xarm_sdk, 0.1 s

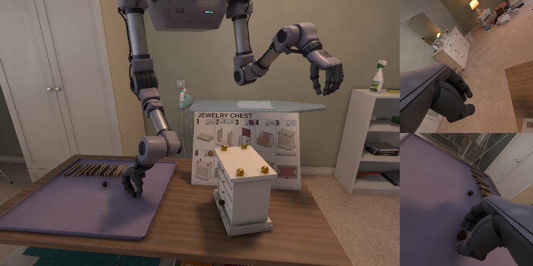R 221 -328 849, 0 0 -100, -89 -46 0, 30, tips 15 24 124, 23 70 125, 5 69 125, -11 40 66, -27 38 59. L 447 298 1190, 10 6 -99, -99 7 -10, 12, tips 15 -33 125, 22 -60 125, 5 -61 125, -12 -61 122, -31 -62 110. Base. Camera 953 -409 1329, -85 40 -35, 44 90 -2
right.set_servo_cartesian([220.8, -327.6, 849.1, 179.9, 0.0, -62.8])
right.set_gripper_position(268)
right.move_thumb(14.9, 24.2, 124.4)
right.move_index(22.5, 69.6, 125.2)
right.move_middle(5.0, 69.4, 125.4)
right.move_ring(-11.3, 40.0, 65.8)
right.move_little(-27.0, 37.6, 59.2)
left.set_servo_cartesian([446.9, 298.3, 1189.5, -174.4, 3.9, -93.9])
left.set_gripper_position(107)
left.move_thumb(14.7, -33.3, 124.5)
left.move_index(21.6, -60.0, 125.2)
left.move_middle(5.0, -60.7, 124.9)
left.move_ring(-12.0, -60.8, 121.9)
left.move_little(-31.1, -61.6, 109.7)
base.move(0.0, 0.0, 0.0)

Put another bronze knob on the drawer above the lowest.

right.set_servo_cartesian([221.9, -328.1, 848.6, 180.0, 0.0, -62.8])
right.set_gripper_position(267)
right.move_thumb(15.0, 24.2, 124.4)
right.move_index(22.7, 69.3, 125.2)
right.move_middle(5.0, 68.6, 125.4)
right.move_ring(-11.3, 40.1, 66.3)
right.move_little(-27.1, 37.6, 59.7)
left.set_gripper_position(109)
left.move_thumb(14.8, -33.4, 124.5)
left.move_index(21.2, -60.1, 125.2)
left.move_middle(5.0, -60.2, 124.8)
left.move_ring(-11.5, -60.9, 121.9)
left.move_little(-31.3, -61.6, 109.7)
base.move(0.1, -0.1, 0.0)
